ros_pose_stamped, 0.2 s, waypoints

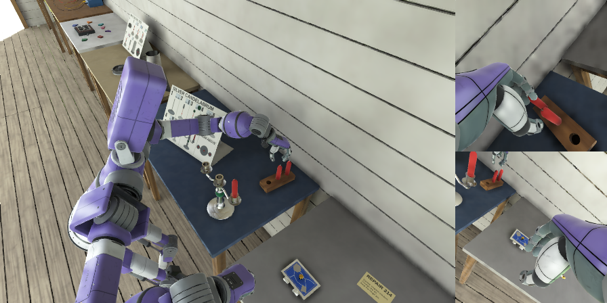R 381 -421 333, 1 -1 -100, 82 57 0, 35, tips 14 22 124, 24 72 125, 6 72 125, -10 40 66. L 648 175 168, -1 -1 -100, -99 -10 1, 35, tips 15 -22 124, 24 -72 125, 6 -72 125, -10 -40 66. Base. Camera 352 -650 1035, 6 72 -70, 100 -9 -1
right_pose: {position: {x: 0.3805, y: -0.4210, z: 0.3330}, orientation: {x: 0.464, y: 0.886, z: -0.002, w: 0.004}}
right_gripper: {position: 0.0349}
right_thumb: {thumb_x: 0.0145, thumb_y: 0.0218, thumb_z: 0.1243}
right_index: {index_x: 0.0239, index_y: 0.0718, index_z: 0.1252}
right_middle: {middle_x: 0.0062, middle_y: 0.0718, middle_z: 0.1254}
right_ring: {ring_x: -0.0097, ring_y: 0.0404, ring_z: 0.0658}
left_pose: {position: {x: 0.6482, y: 0.1752, z: 0.1684}, orientation: {x: 0.742, y: -0.670, z: -0.003, w: 0.007}}
left_gripper: {position: 0.0351}
left_thumb: {thumb_x: 0.0149, thumb_y: -0.0218, thumb_z: 0.1243}
left_index: {index_x: 0.0237, index_y: -0.0717, index_z: 0.1254}
left_middle: {middle_x: 0.0059, middle_y: -0.0720, middle_z: 0.1254}
left_ring: {ring_x: -0.0100, ring_y: -0.0402, ring_z: 0.0662}
base: {forward: 0.0000, left: 0.0000, turn_left: 0.000}

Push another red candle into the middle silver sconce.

right_pose: {position: {x: 0.3806, y: -0.4206, z: 0.3329}, orientation: {x: 0.464, y: 0.886, z: -0.002, w: 0.005}}
right_gripper: {position: 0.0350}
right_thumb: {thumb_x: 0.0147, thumb_y: 0.0209, thumb_z: 0.1243}
right_ring: {ring_x: -0.0098, ring_y: 0.0409, ring_z: 0.0654}
left_pose: {position: {x: 0.6603, y: 0.1733, z: 0.1554}, orientation: {x: 0.742, y: -0.670, z: -0.001, w: -0.002}}
left_thumb: {thumb_x: 0.0150, thumb_y: -0.0219, thumb_z: 0.1245}
left_index: {index_x: 0.0237, index_y: -0.0716, index_z: 0.1255}
left_middle: {middle_x: 0.0059, middle_y: -0.0719, middle_z: 0.1254}
left_ring: {ring_x: -0.0100, ring_y: -0.0405, ring_z: 0.0650}
base: {forward: -0.0003, left: 0.0000, turn_left: 0.000}
